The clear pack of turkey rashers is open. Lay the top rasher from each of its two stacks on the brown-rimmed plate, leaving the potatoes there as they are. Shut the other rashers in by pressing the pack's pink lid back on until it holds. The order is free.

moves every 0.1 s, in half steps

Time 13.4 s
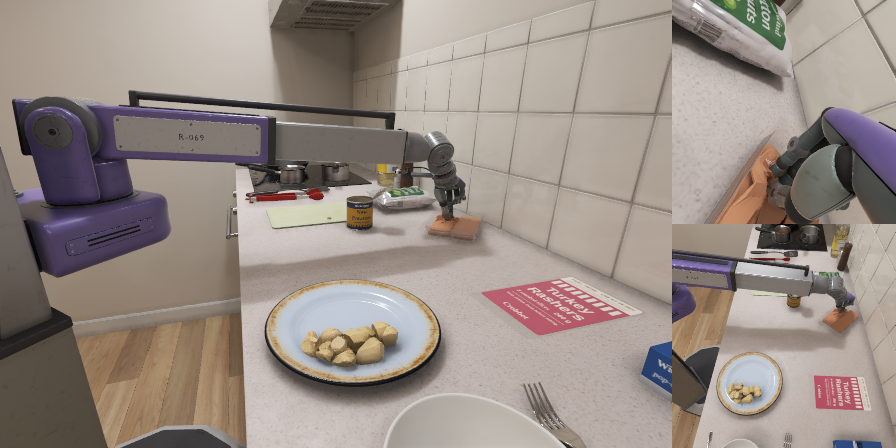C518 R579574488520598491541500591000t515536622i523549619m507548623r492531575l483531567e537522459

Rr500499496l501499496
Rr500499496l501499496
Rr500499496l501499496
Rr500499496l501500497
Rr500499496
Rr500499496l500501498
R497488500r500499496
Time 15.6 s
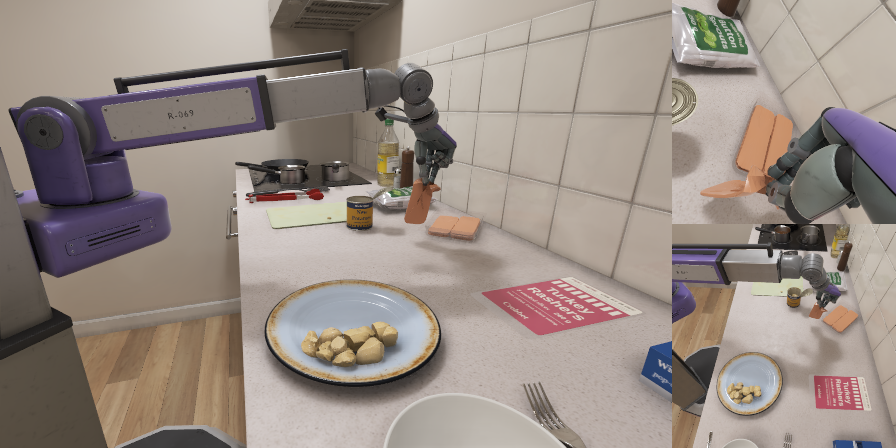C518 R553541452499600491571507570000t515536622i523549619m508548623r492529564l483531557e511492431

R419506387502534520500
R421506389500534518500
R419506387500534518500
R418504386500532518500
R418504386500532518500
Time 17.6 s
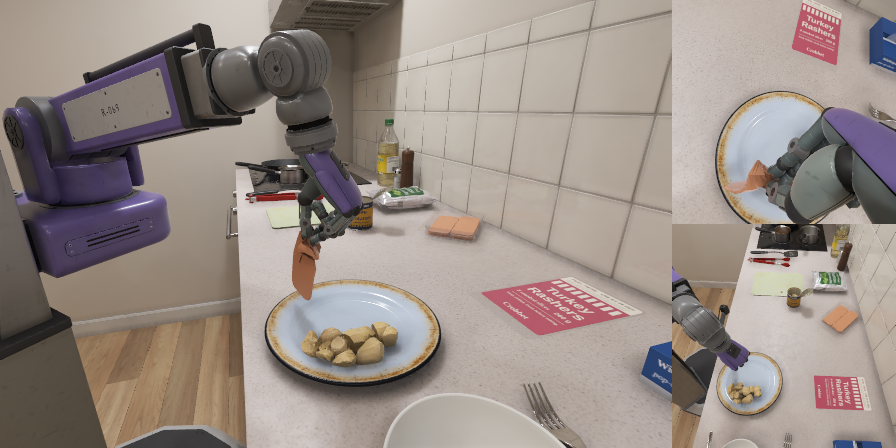C518 R492544369457588517590544497000t515536622i523549619m508548623r492529564l483531557e467492370

hold
hold
R503500503
hold
hold
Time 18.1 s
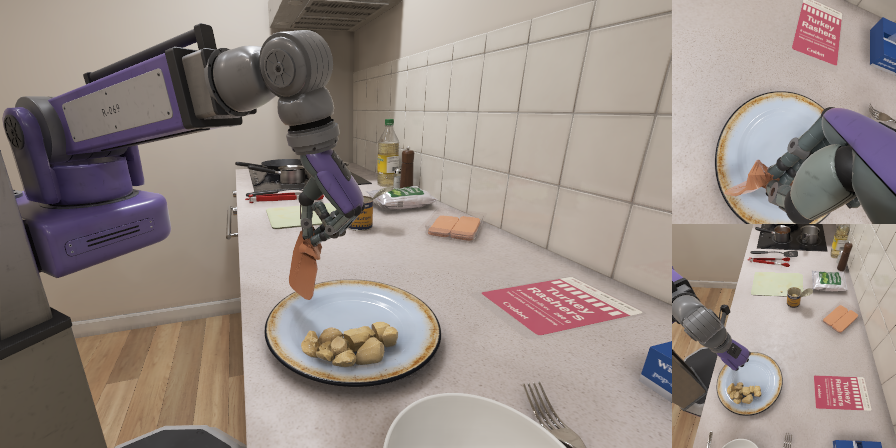C518 R492544369456588517589545497000t515536622i523549619m508548623r492529564l483531557e467492370

hold
hold
hold
hold
hold
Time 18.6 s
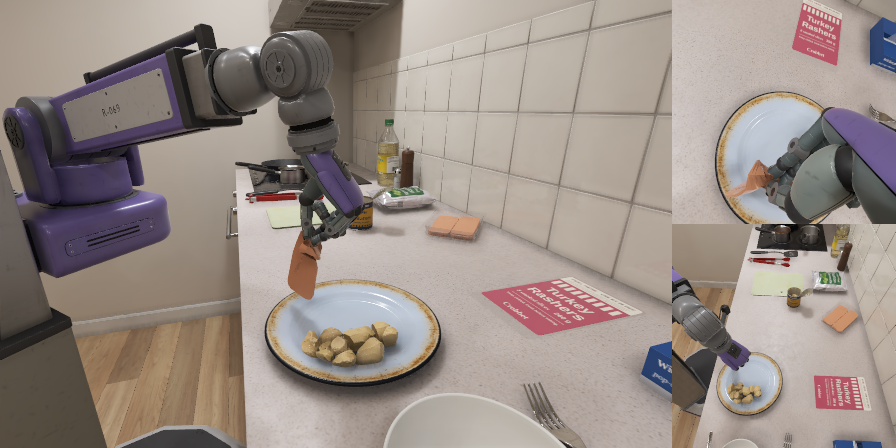C518 R492544369456588517590545497000t515536622i523549619m508548623r492529564l483531557e467492370

hold
hold
hold
hold
hold
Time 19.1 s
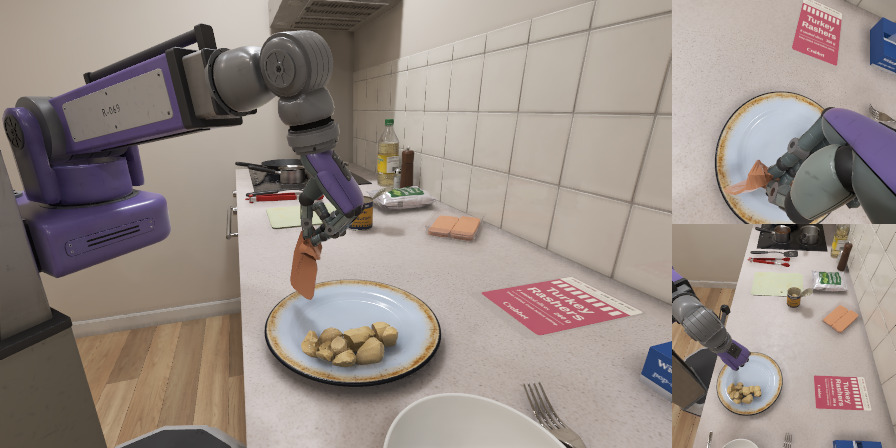C518 R492544369456588517590545497000t515536622i523549619m508548623r492529564l483531557e467492370

hold
hold
hold
hold
hold
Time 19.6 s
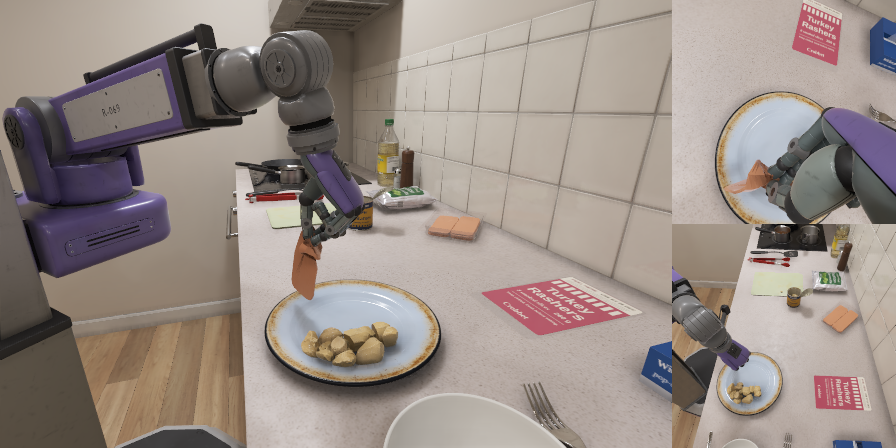C518 R492544369456588517590545497000t515536622i523549619m508548623r492529564l483531557e467492370

hold
hold
hold
hold
hold
hold
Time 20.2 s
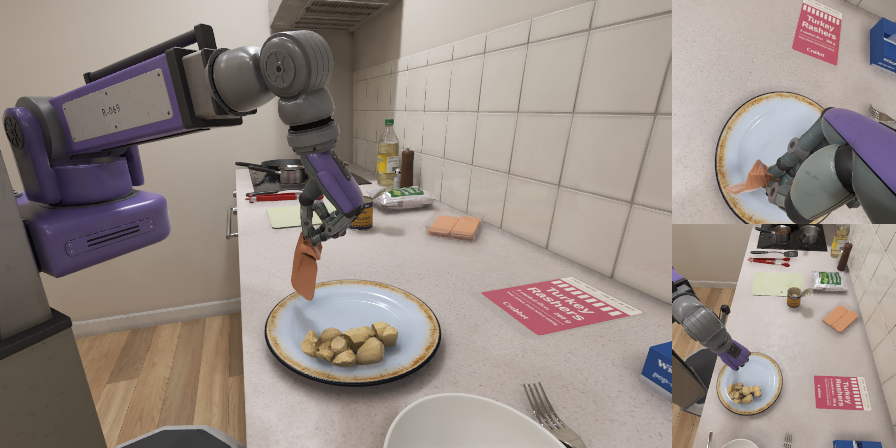C518 R492544369456588517590545497000t515536622i523549619m508548623r492529564l483531557e467492370

hold
hold
R506514500
R514530501
R521546500
R528552499500500497500
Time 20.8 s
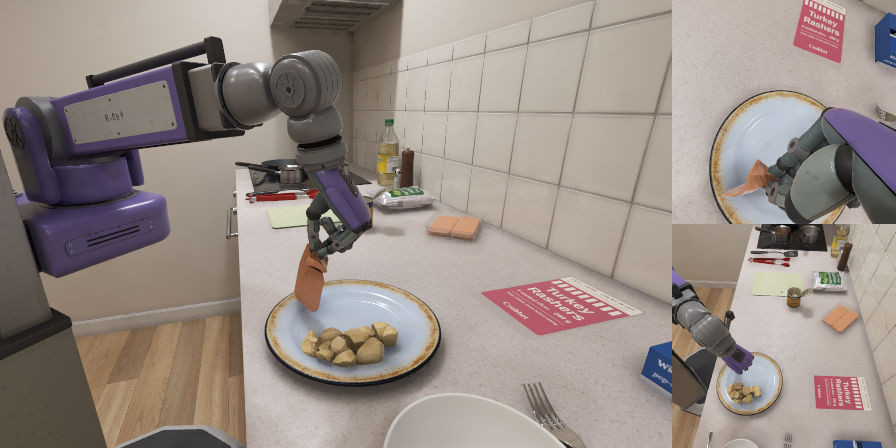C518 R495551369456588517589545498000t515536622i523549619m508548623r492529564l483531557e469496369

R533554498499500496500
R536550498499500493500
R538548498499502493500
R541546498499502493500
R546542497
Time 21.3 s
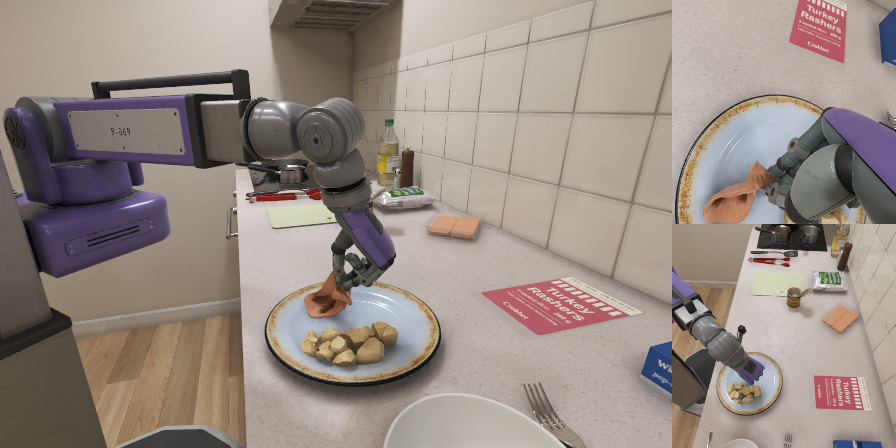C518 R505563368460590517591541497000t515536622i523549619m508548623r492529564l483531557e476506368

R551536498499500496500
R551532498499500496500
R551528498
R538522498
R528514499
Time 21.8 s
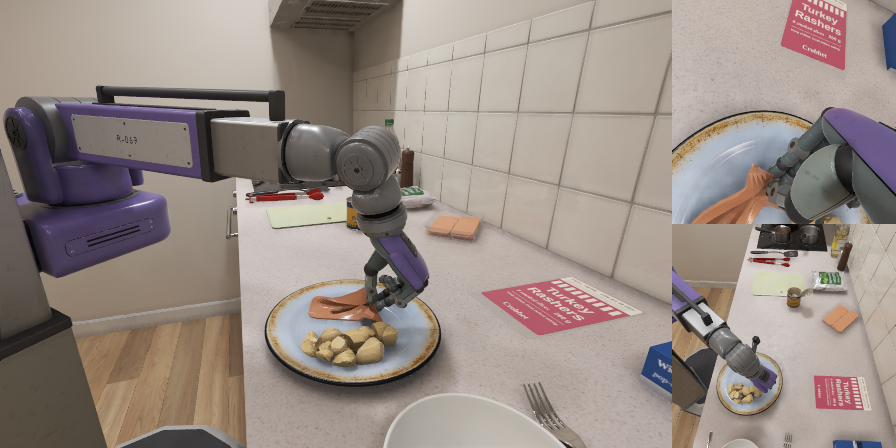C518 R516570368462591517592539497000t515536622i523549619m508548623r492529564l483531557e487513367

R514504501
hold
hold
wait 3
Rt501507497i501505501m499502499r499500502l500500502
Rt500490500i501515503m500519501r499500503l500500508
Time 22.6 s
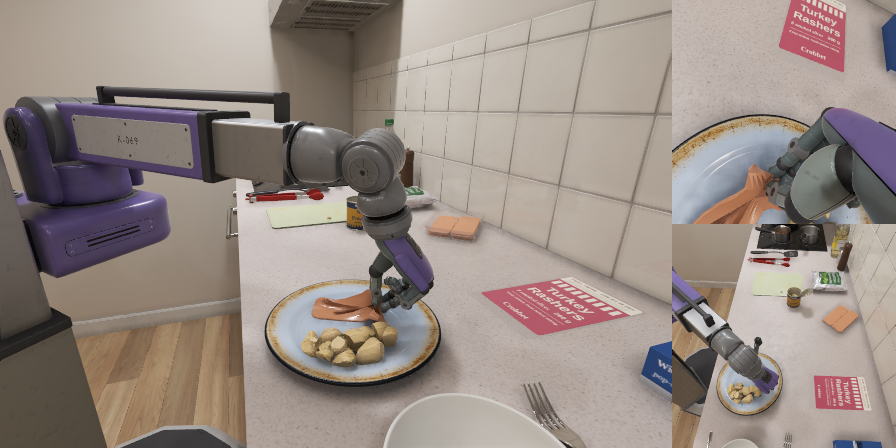C518 R518571368462591517592539497000t516536622i523550620m508549623r492529565l483531557e488514367

Rt499477501i503530504m500528501r499501509l500500511
Rt499475501i500524502m500527500l500501510
Rt500485500i499515500m499518499
Ri499508499m499508499r500501503l500501505
Rr500501503l500501502
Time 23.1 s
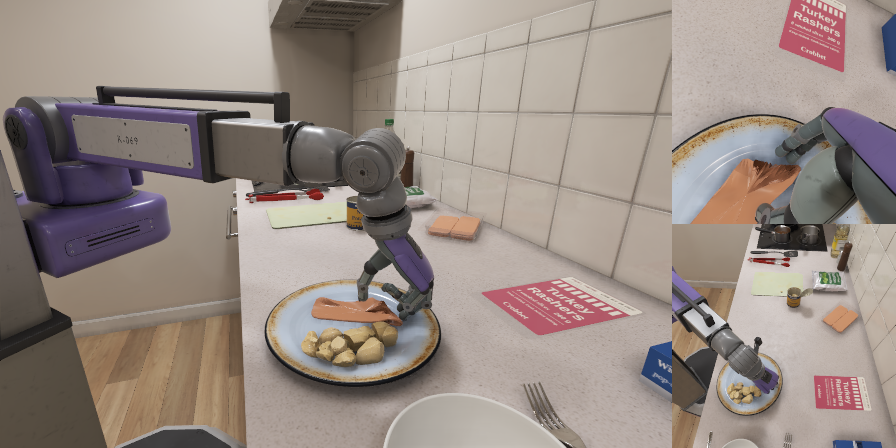C518 R518571368462591517592539497053t515513622i524580623m507582623r491530576l482532568e488514367

R499498501l500501502
R499496501l500501502
hold
R501494501
R501494501
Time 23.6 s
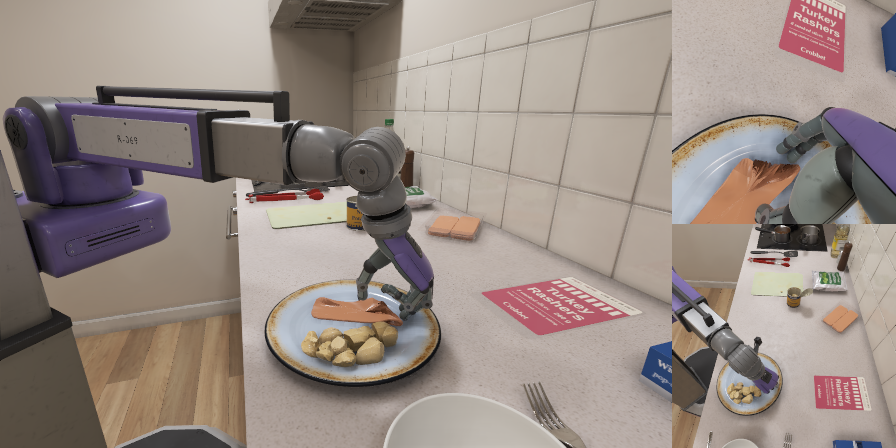C518 R518571368462591517592539497055t515513622i524583623m507582623r491531578l482533570e488513367

R500490503
R499488501
R501478501
R501470501
R504454504
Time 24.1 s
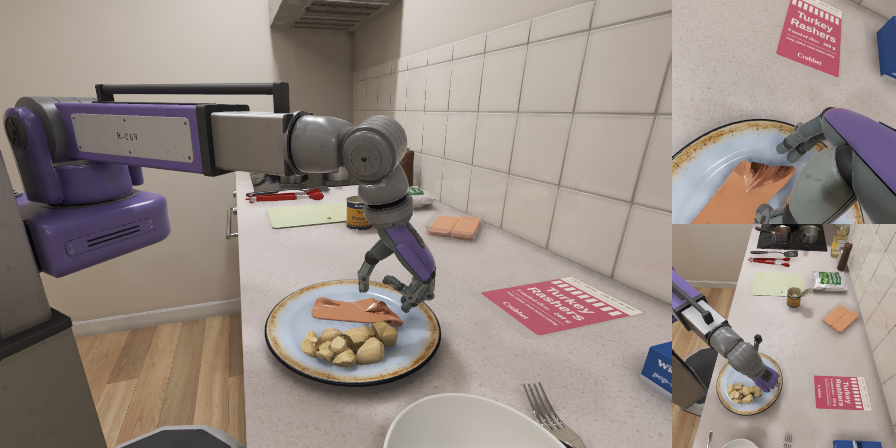C518 R519567368462591517592539497055t515513622i524583623m507582623r491531578l482533570e489510367

R506444513499496499500
R526450544498486494500
R547466581495476488500
R567484612493468483500
R576492628493464480500
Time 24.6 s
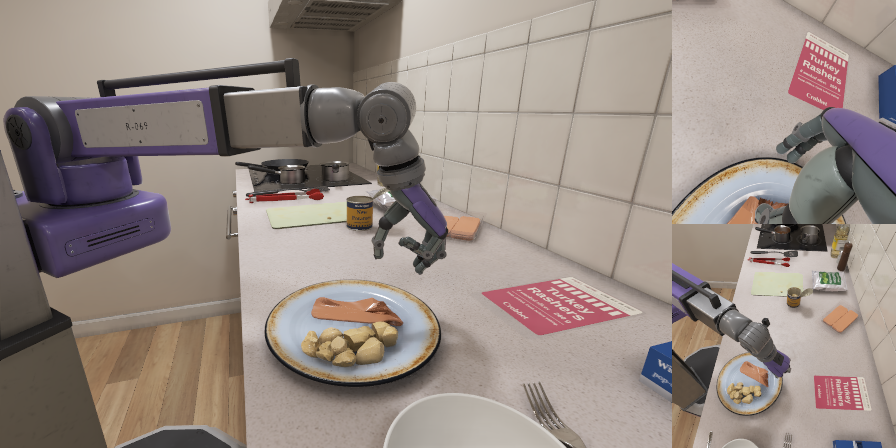C518 R525557378466593510594534506055t515513622i524583623m507582623r491531578l482533570e494502378

R578498634491460478500
R578500634491460478500
R578500634493462477500
R578498634493462477500
R578500634493462477500
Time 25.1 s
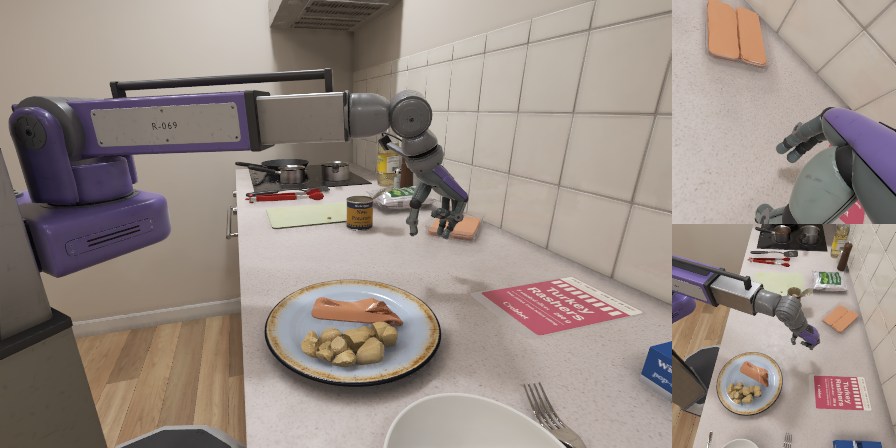C518 R547557413484598492591518538055t515513622i524583623m507582623r491531578l482533570e506503405

R579500635493460477500
R578500634493460477500
R578500634491460478500
R578500634491462478500
R578500634493462477500
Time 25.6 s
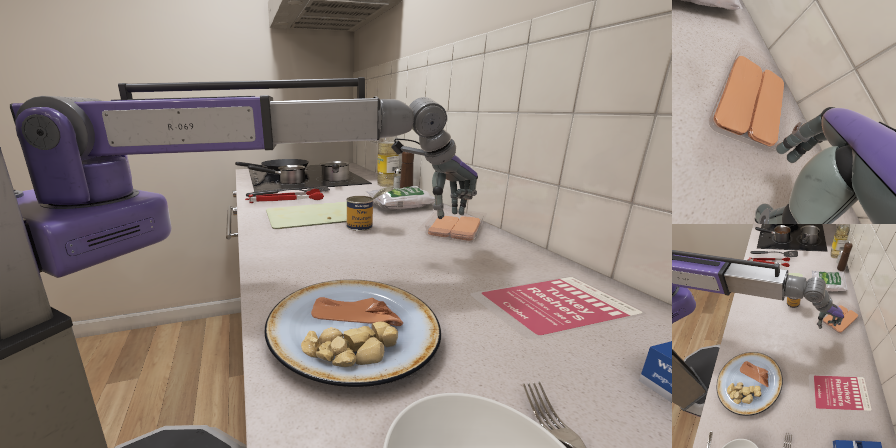C518 R565557442503599483577508563055t515513622i524583623m507582623r491531578l482533570e521505431

R578500631493462477500
R576500628493462477500
R571500616493464480500
R558500599495470483500
R545500575497478487500
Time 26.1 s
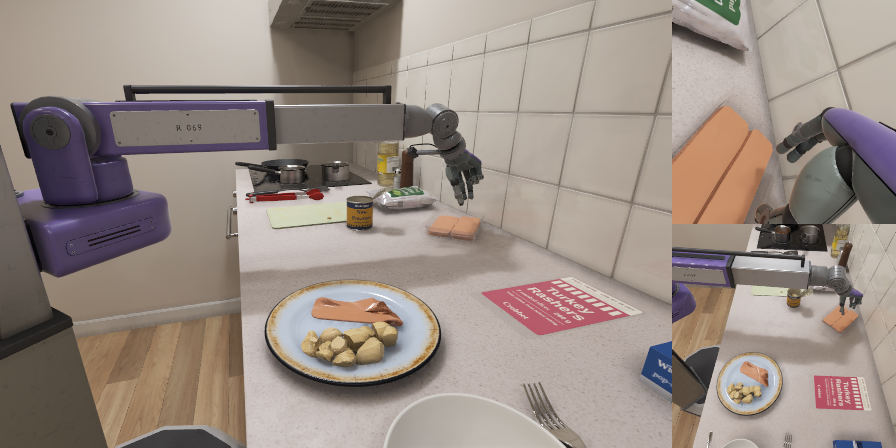C518 R585557475527595481553502585055t515513622i524583623m507582623r491531578l482533570e536508453

R532500554498484489500
R518500529499490493500
hold
hold
hold
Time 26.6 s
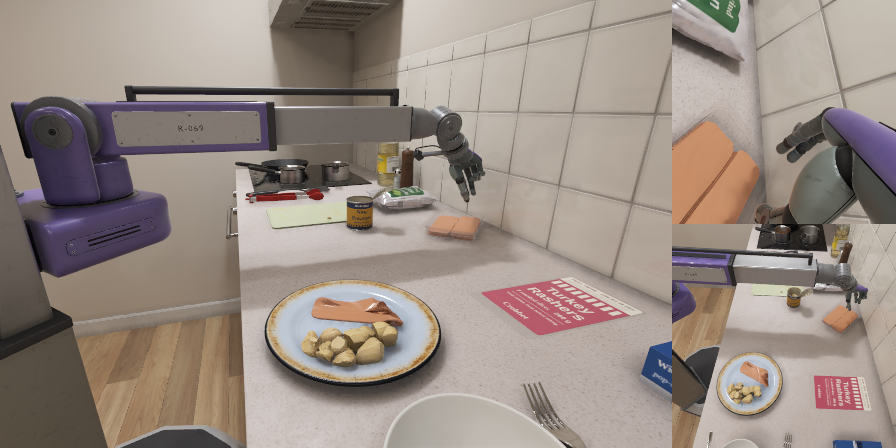C518 R590557483533593482546501589055t515513622i524583623m507582623r491531578l482533570e540509459

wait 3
R497496497
hold
R497496497
hold
hold
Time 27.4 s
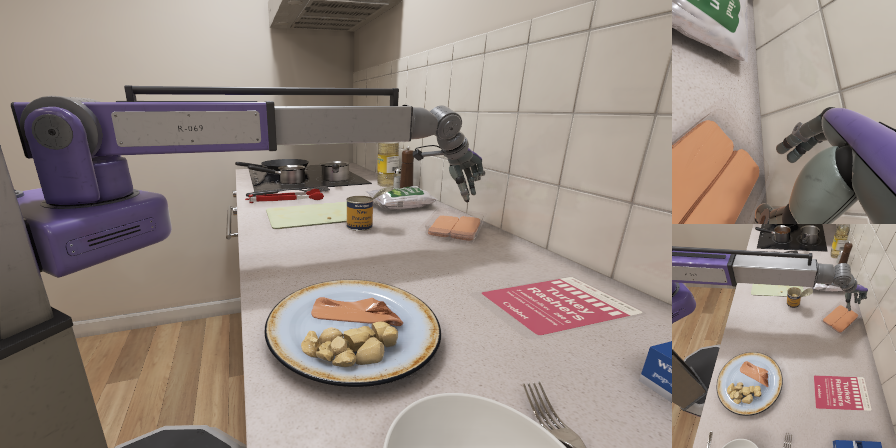C518 R590557483533593483546500589055t515513622i524583623m507582623r491531578l482533570e539509459

R502516496
R505536493
R506550492
R503552492
R500544494500498500500
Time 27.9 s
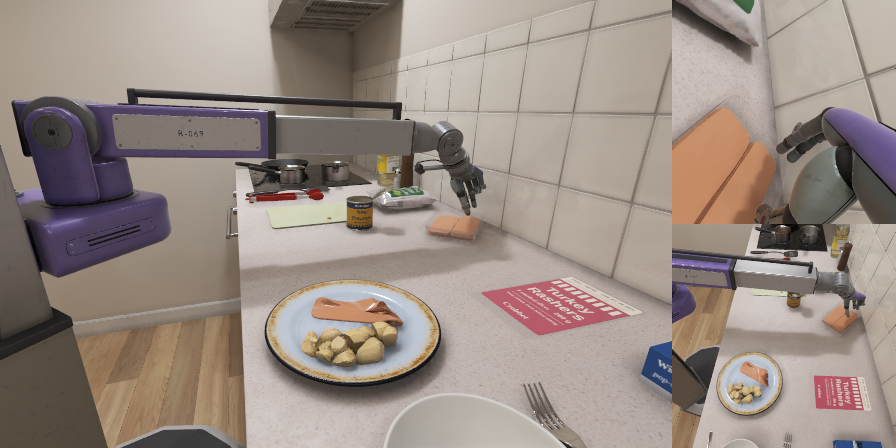C518 R591567481533593483546500589055t515513622i524583623m507582623r491531578l482533570e541516458

R500530497
hold
R497504500
hold
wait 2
R499500499
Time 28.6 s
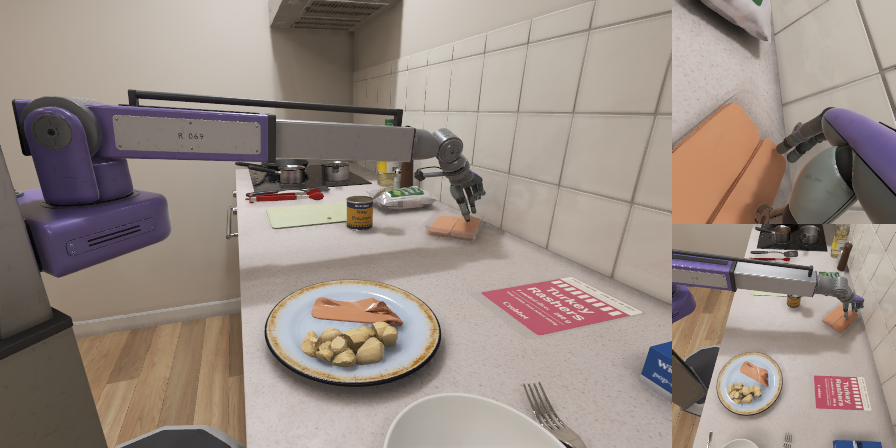C518 R591570481533593483545500589055t515513622i524583623m507582623r491531578l482533570e541520457

R499504499
R499508499
R499510501
R499510501
R497510500
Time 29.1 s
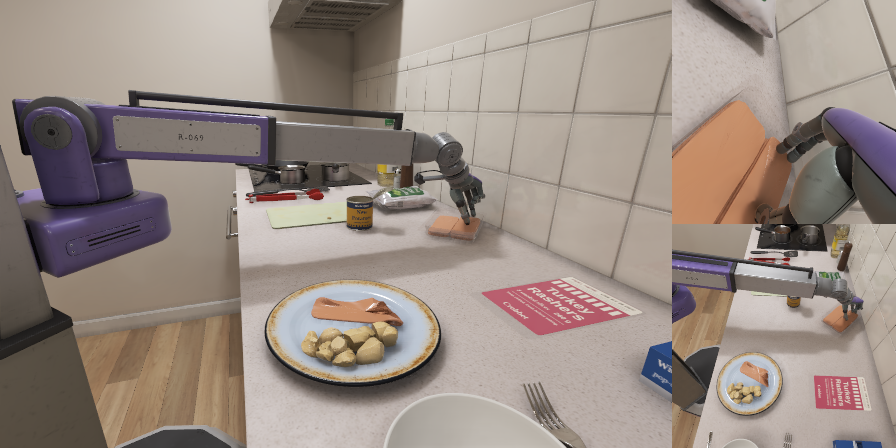C518 R591573481533593483545500589055t515513622i524583623m507582623r491531578l482533570e541522457

R499510499
R499512499
R499512499
R499514499i500499500
R499498499
